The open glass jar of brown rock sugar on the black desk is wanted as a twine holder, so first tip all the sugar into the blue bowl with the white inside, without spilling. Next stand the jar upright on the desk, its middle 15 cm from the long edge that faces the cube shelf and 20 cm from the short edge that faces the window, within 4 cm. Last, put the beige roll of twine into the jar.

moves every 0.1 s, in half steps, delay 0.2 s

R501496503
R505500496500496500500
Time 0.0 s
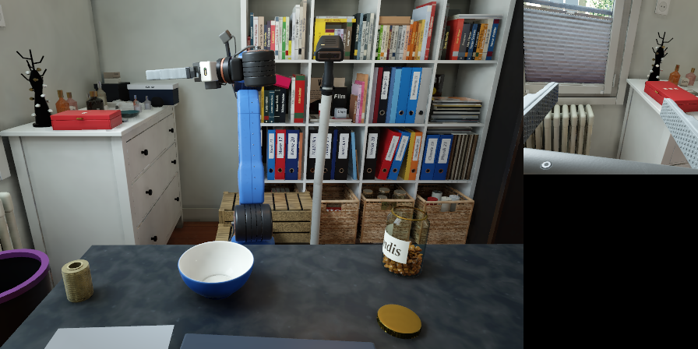C518 R429510499404507528528501596128

R512504486501490498500
R524514465502480496500
R540524444505468496500
R558532426505458496500
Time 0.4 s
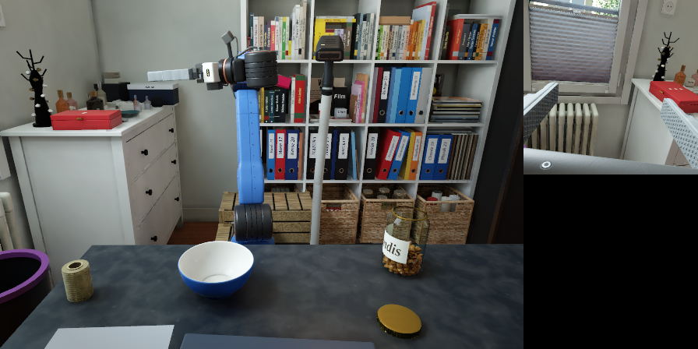C518 R431511496403508521521500598128

R572538416505452494500
R586542411506450492500
R596542412506450492500
R605544417506450492500
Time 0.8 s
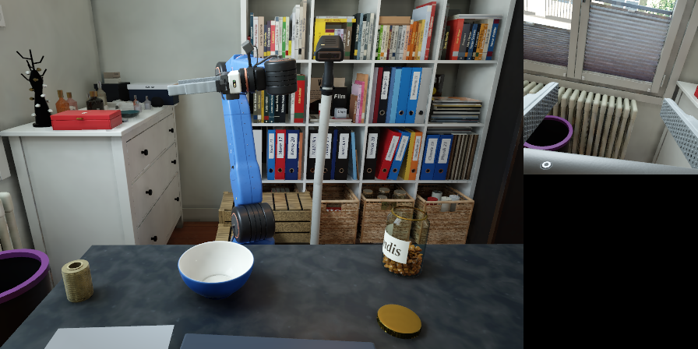C518 R445520479401512489488496599128

R612544422505452494500
R616542427504454493500
R620542433505454491500
R624542442506456492500
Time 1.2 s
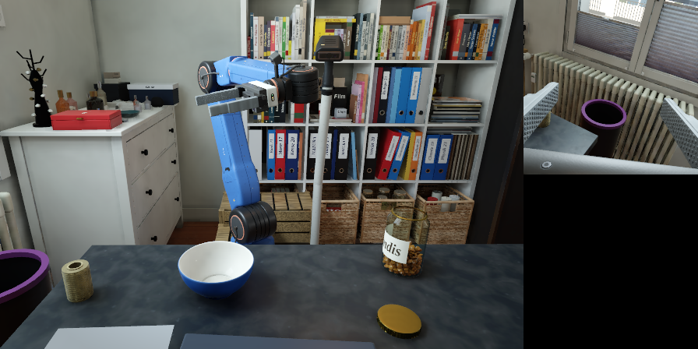C518 R467529462411517457455493589128

R627542446505456494500
R628544451505458494500
R629544458505458494500
R634544463505460494500
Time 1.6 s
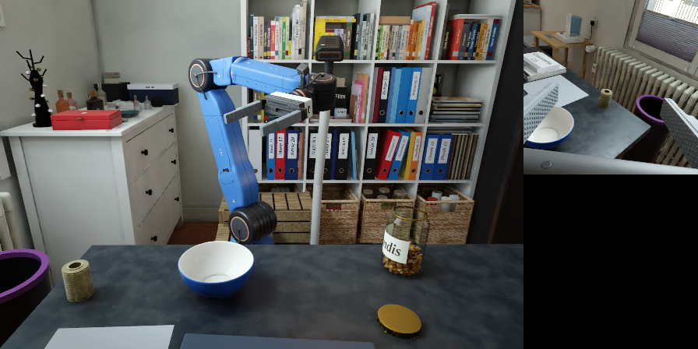C518 R493539450429523433430493571128

R634544467505460494500
R634546474505460494500
R634546479504460493500
R636546484504462493500
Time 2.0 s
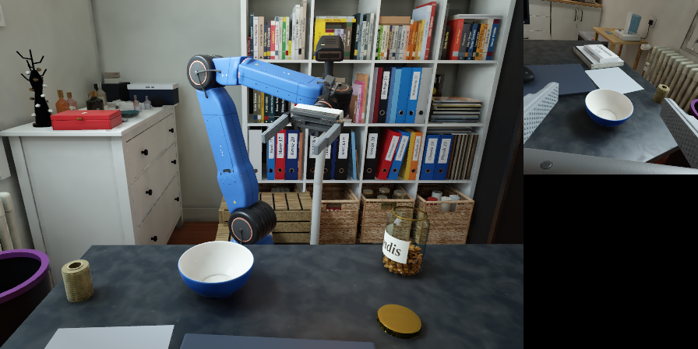C518 R520549443452528417413494549128

R636546489505462494500
R635548495505460496500
R634548501505460496500
R630548506505462494500
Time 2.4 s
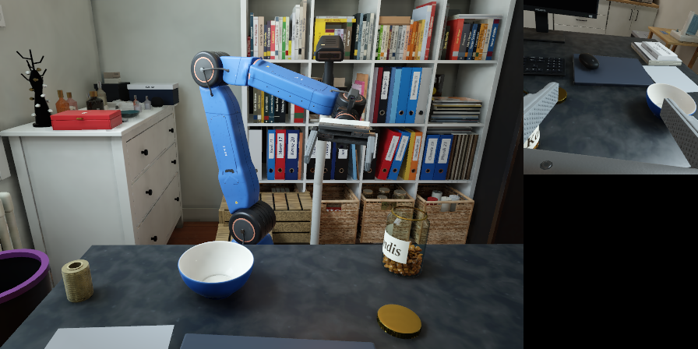C518 R548559440476532408403496524128

R615544507505466494500
R592536509505472496500
R563524509502482496500
R537512507501488498500
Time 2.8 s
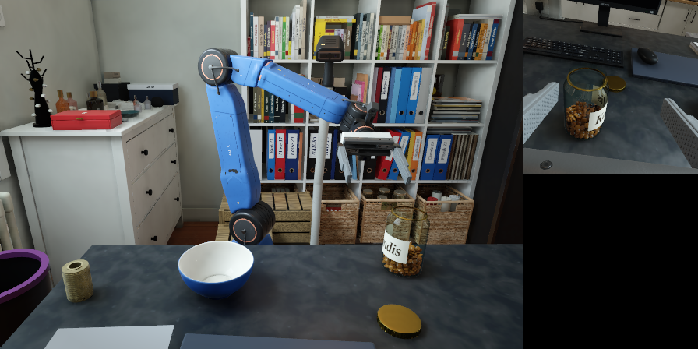C518 R571569441499535406400499501128

hold
hold
hold
R502498501
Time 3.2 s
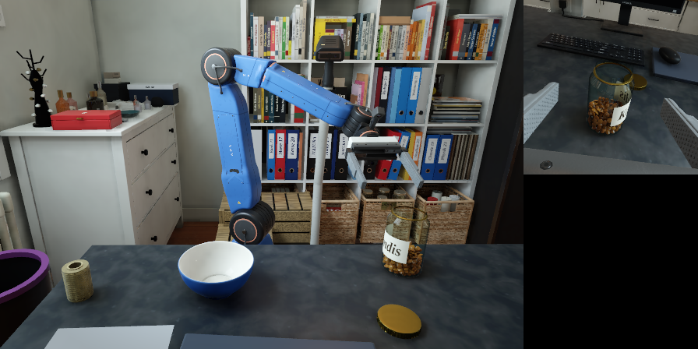C518 R576571441504536407400500496128

hold
R502504492
R501512480498500499500
R501530462494500499500
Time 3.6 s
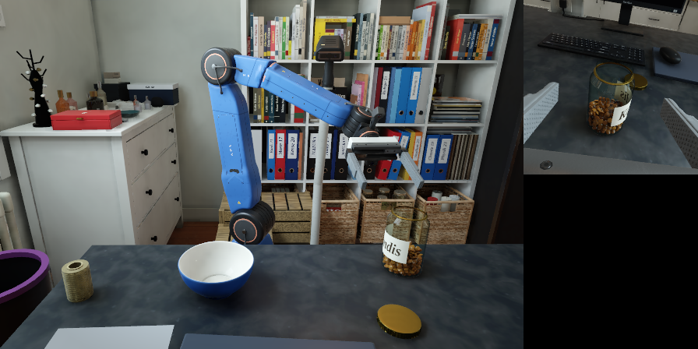C518 R576571441504536407400500496128

R500544446488500501500
R502550434484500501500
R502548429482500500500
R502544425485500499500
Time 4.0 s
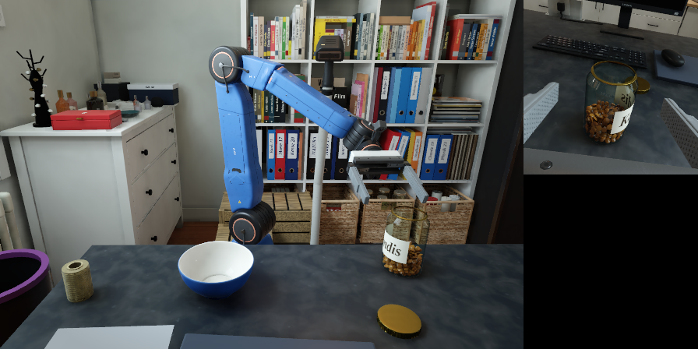C518 R576580430504529404400500496128

R502540425489500499500
R502530434
R502520447
R501510462
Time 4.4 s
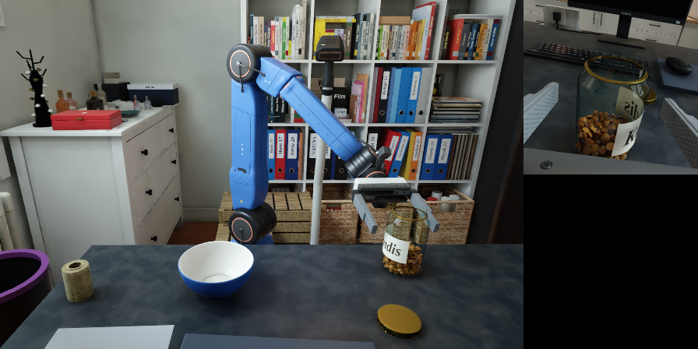C518 R577589414504521402400500496128

R501506476
R499502488
hold
hold
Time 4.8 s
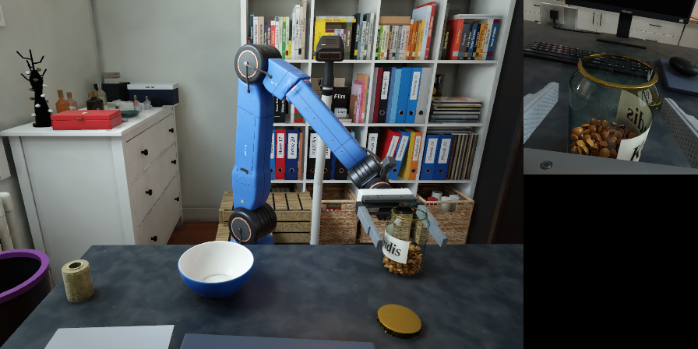C518 R577591408504521402400500496128

hold
hold
R501494503
R501492503
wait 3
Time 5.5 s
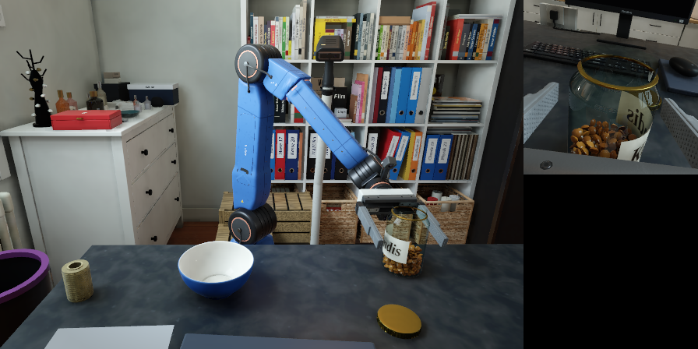C518 R577591408504521402400500496128

R499496502500500500460
R499496502500500500460
R499496502500500500460
hold
R501496503500500500460
R501496503500500500460
R499496502498500499460
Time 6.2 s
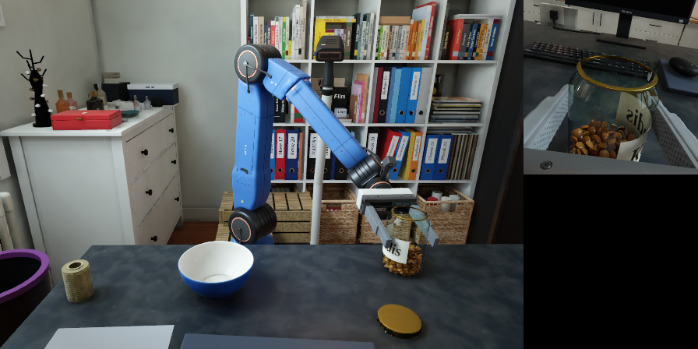C518 R577590408504521402400500496088

R499498502498500499460
R500498500500500500490
R500498500500500500490
R497492501500500500490
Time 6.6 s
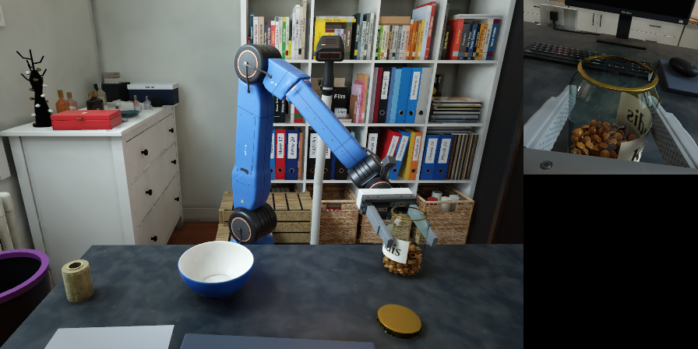C518 R577590408504521402400500496086

R494480499
R483464494
R462452487498502499500
R439448478497504496500
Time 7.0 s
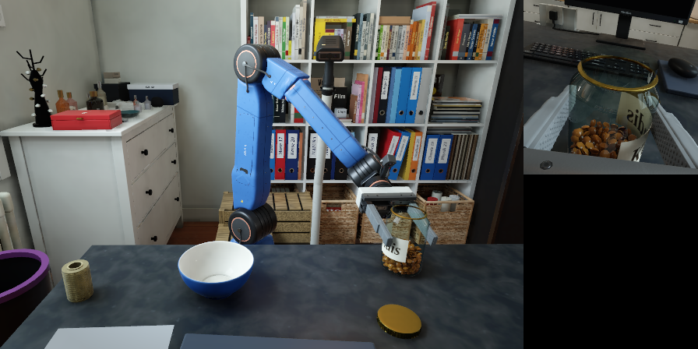C518 R575588407504521402400500496086

R419456470496510491500
R406470463495516484500
R408484464495522479500
R411492468494526477500
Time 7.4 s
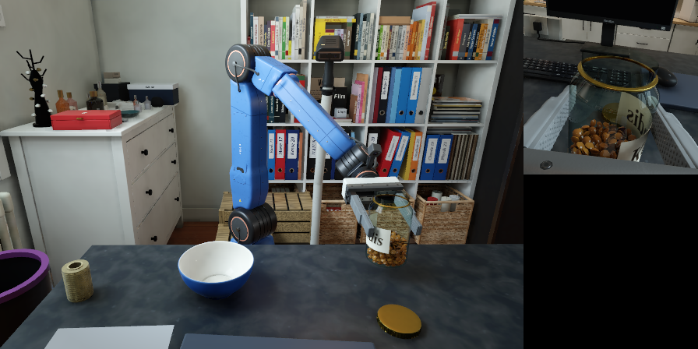C518 R560580401500519402400507502086

R416494471495528475500
R418494472493528474500
R419494470493528474500
R418496472493528474500
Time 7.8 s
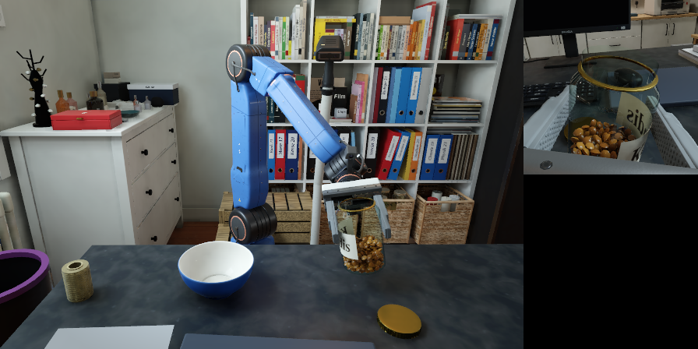C518 R541579394485517403405525519086

R418494472493528474500
R418494472493528474500
R418496472495528475500
R418496472495526475500
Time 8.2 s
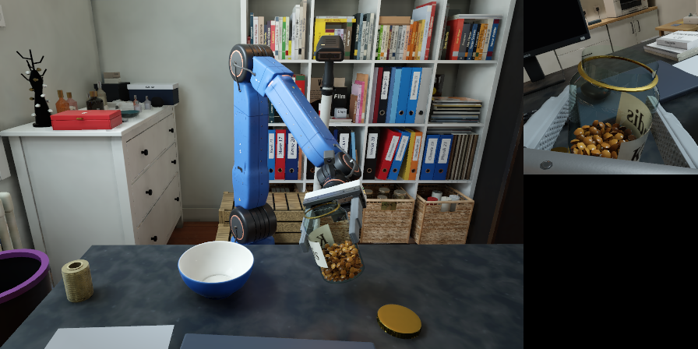C518 R524579388469516406417543535086

R416496471493526474500
R412494471492526476500
R408496469494522481500
R417494469496514487500
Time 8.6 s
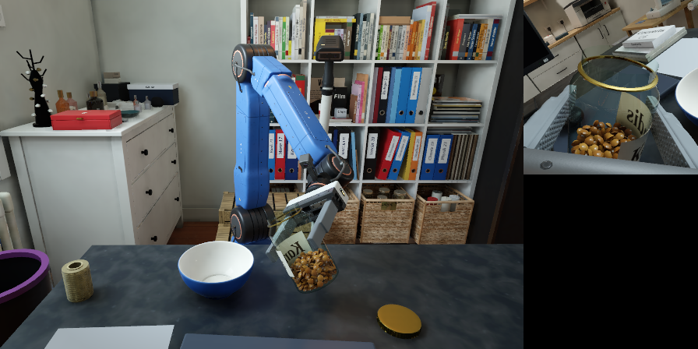C518 R506580381455519413433558547086

R439496478497508492500
R465494489
R487494495
hold
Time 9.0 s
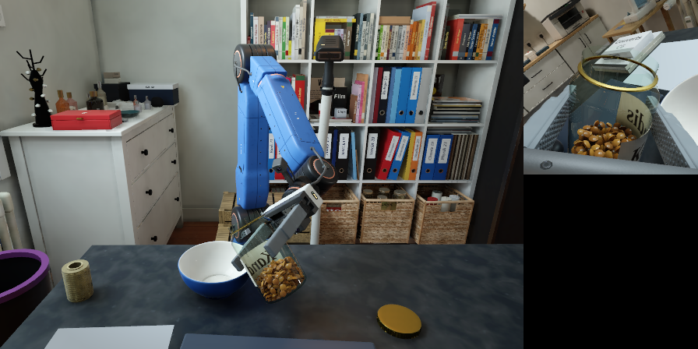C518 R492580376450521416441563550086

hold
hold
hold
R502492501496502491500
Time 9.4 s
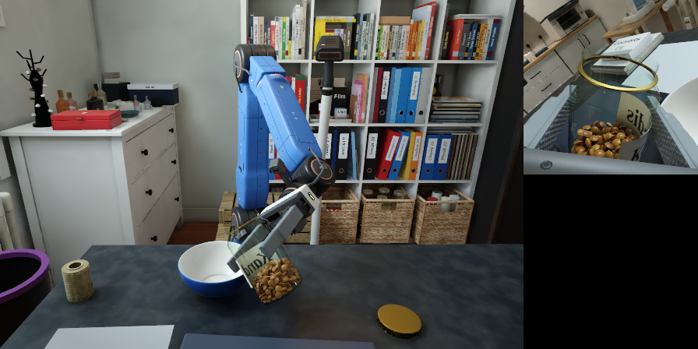C518 R492580376450521416441563551086

R503488499489504481500
R502486496481508468500
R500488496474510458500
R496494495471512451500
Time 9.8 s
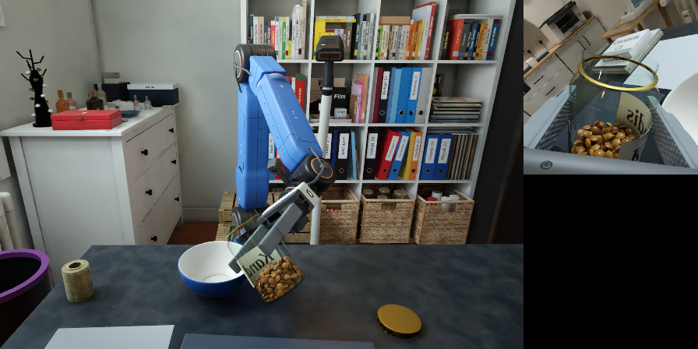C518 R492579375450521416451573547086

R492496498472512450500
R487492503472512450500
R486486506472512450500
R486486506474510455500
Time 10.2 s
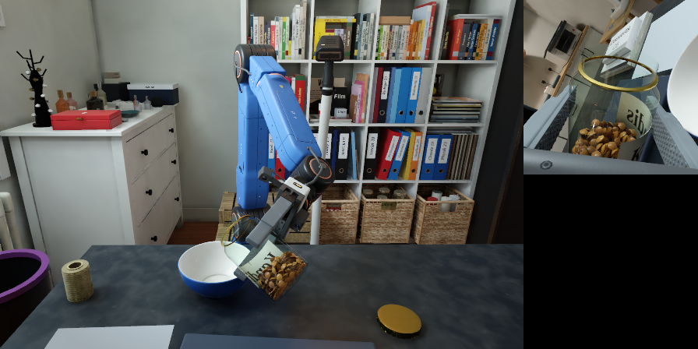C518 R490579374450521416485593532086

R487488504476510459500
R488492505480510465500
R490492506482508469500
R491494504484506474500
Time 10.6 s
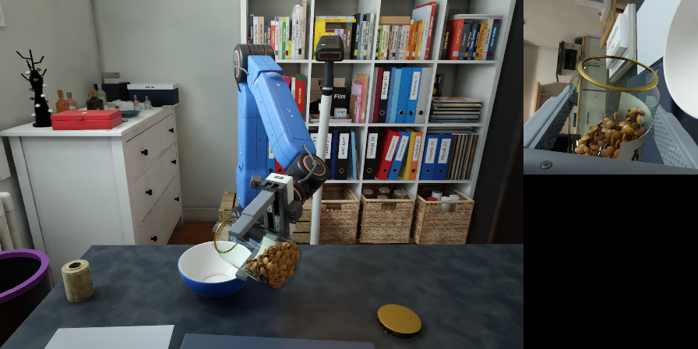C518 R487578375450521416516598515086

R491496504485504477500
R493498505488504480500
R492496507488506480500
R489496508488506480500
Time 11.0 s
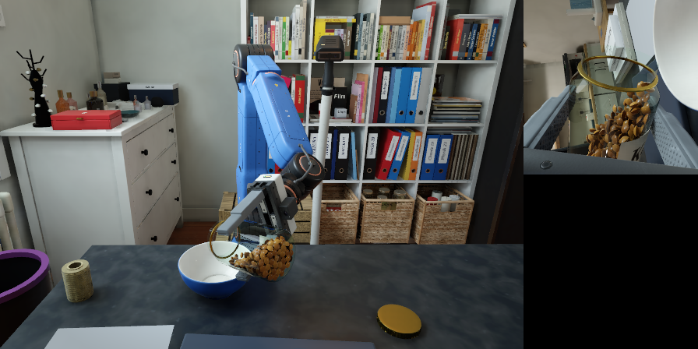C518 R485578376451521416533594504086

R489496508488504480500
R489494508489504481500
R491494509489504481500
R491494509487504482500
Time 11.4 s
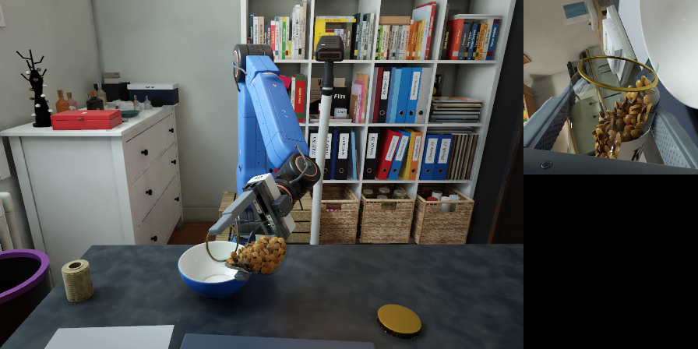C518 R482578377450521416546589495086

R491496509485504481500
R491496509484504483500
R491494509483504485500
R490494511485504486500
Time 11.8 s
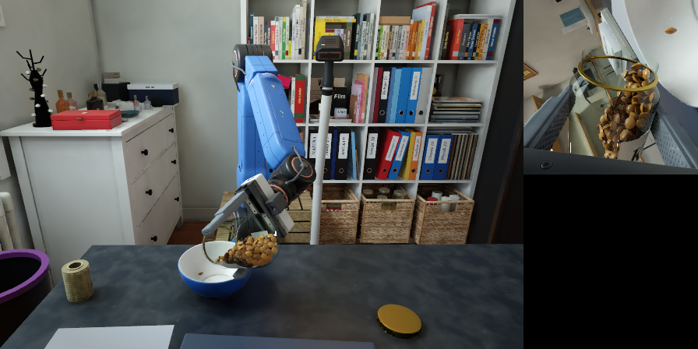C518 R480579378450519415557581485086

R490492511485504486500
R493490510483504485500
R492490512481504484500
R491488513477502484500
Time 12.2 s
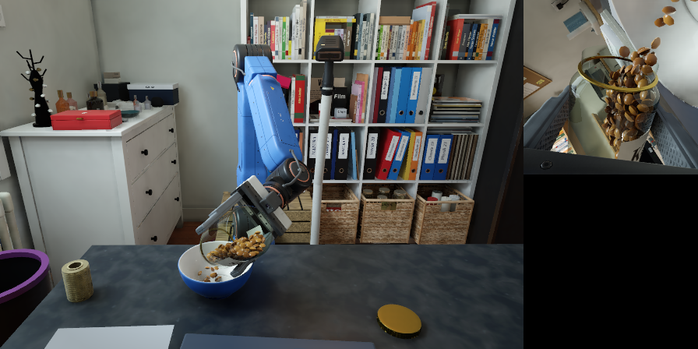C518 R478578380450514415564572474086

R490486515475502483500
R489486517472502481500
R488488519467502476500
R488488519464500475500
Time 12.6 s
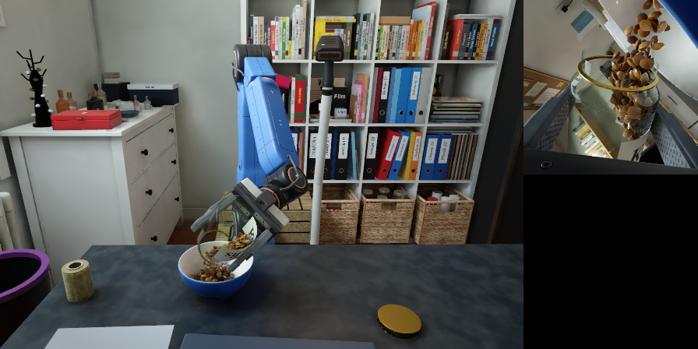C518 R476576383450505414572557461086

R489486517464500475500
R489476517464498473500
R488470519464496470500
R487470520464496468500
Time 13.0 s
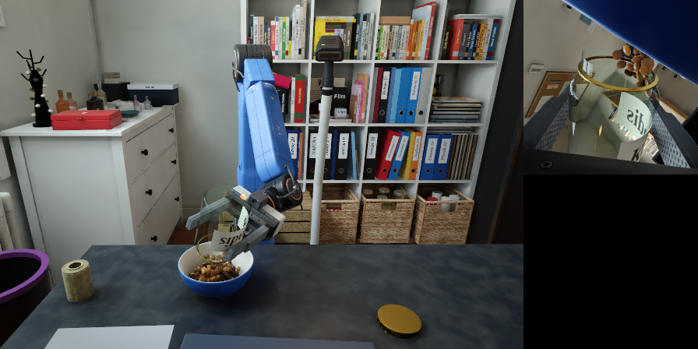C518 R474574386450492414581530450086

R486478518469496468500
R488484514479496476500
R491488509488496485500
R495490504493498492500
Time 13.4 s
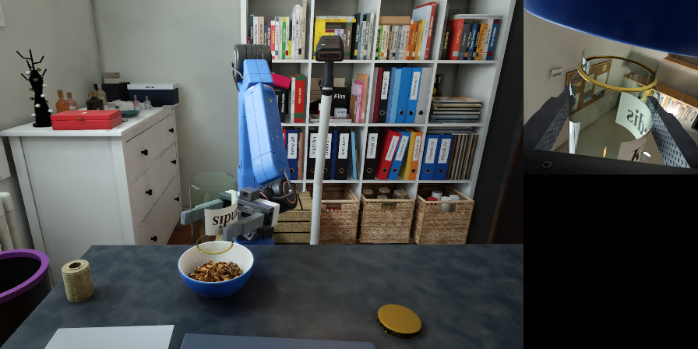C518 R471570390450483415586501449086

R499494502
hold
hold
R496486503504502506500
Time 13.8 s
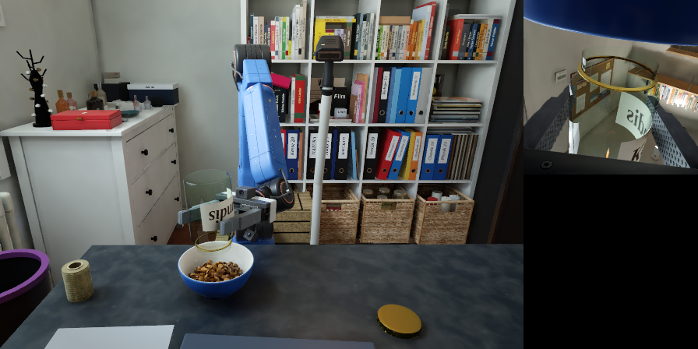C518 R470570390450483415586496450086

R491478504509504513500
R486476506521508524500
R481478506535512533500
R478482507547512540500
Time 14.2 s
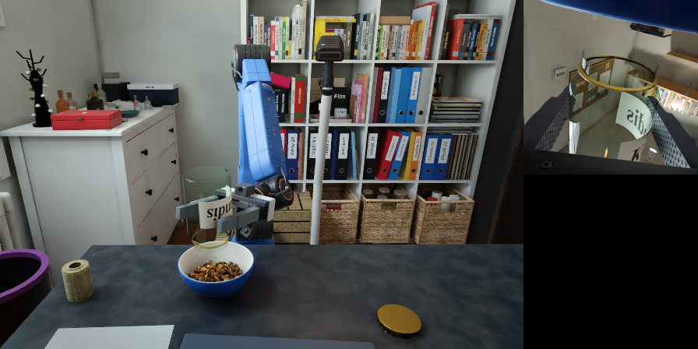C518 R468567390449484415585509447086

R478488509557510542500
R479490510560508542500
R480492508560504537500
R480494508557502538500
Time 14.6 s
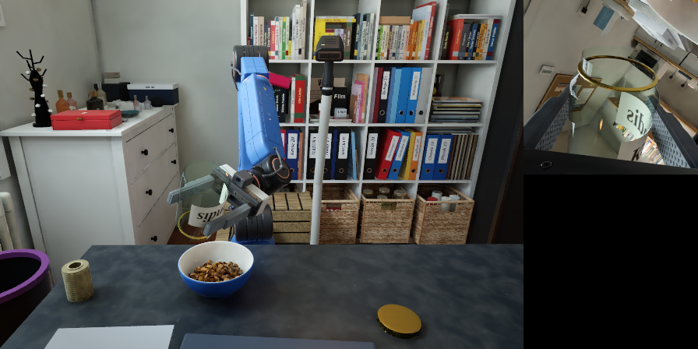C518 R463565392445502417571553454086

R477494511557498542500
R475494510555496551500
R472494511551494555500
R472494511548494560500
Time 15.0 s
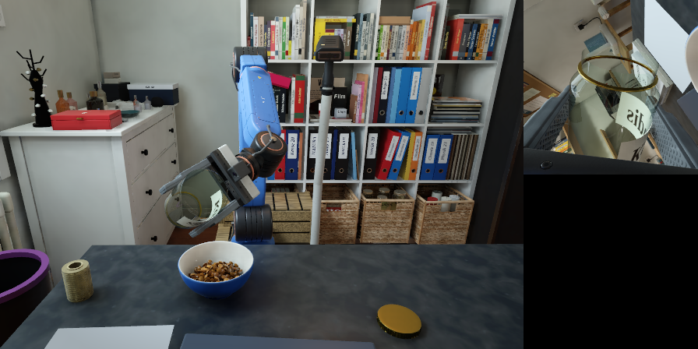C518 R458566393442520421550585484086

R472494511547492562500
R473496509547492562500
R472498511548492560500
R472498511551492559500
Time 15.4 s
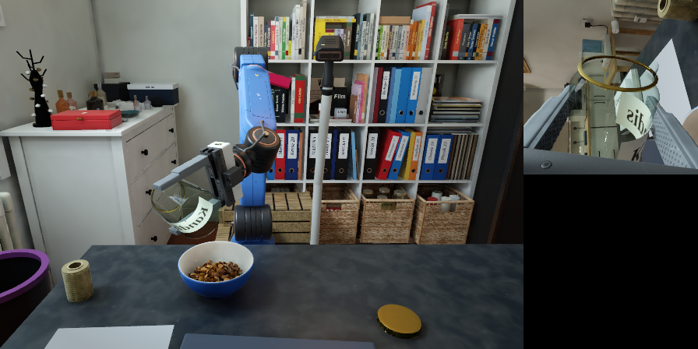C518 R452566395437521425508598520086

R472498511551492559500
R473500509550492557500
R473502509551492558500
R473504509552492556500
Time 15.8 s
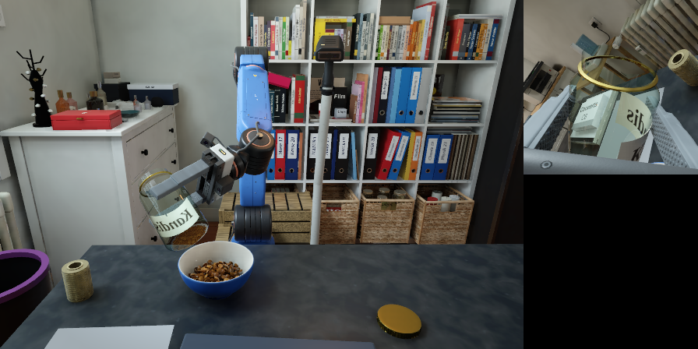C518 R446567396433521429467578554086

R475506510553492554500
R475510510553492554500
R475514510555492555500
R476534508545494543500
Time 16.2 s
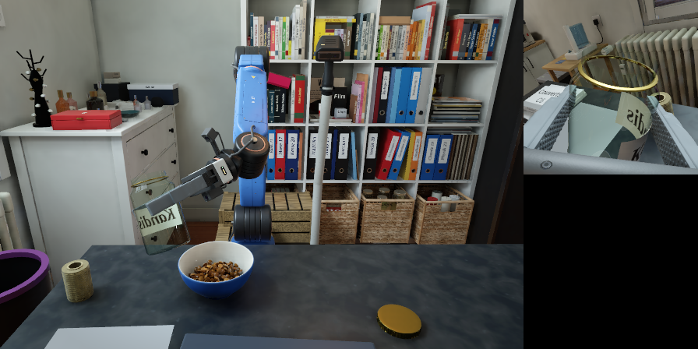C518 R440569398429521433440532574086

R479562505528496525500
R487572504512498511500
R495562504
R500544504
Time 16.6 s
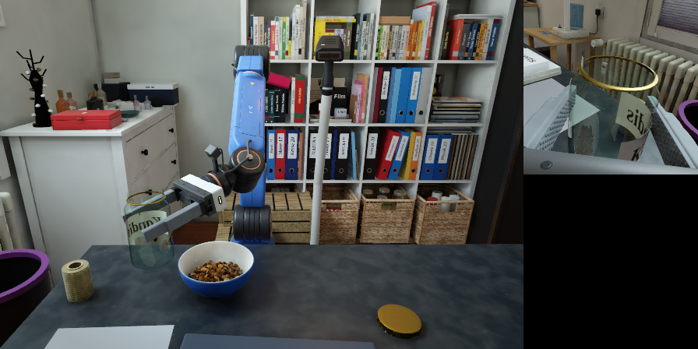C518 R435581399427520435434500575086

R501530503
R501520503
R502512501
R502504501
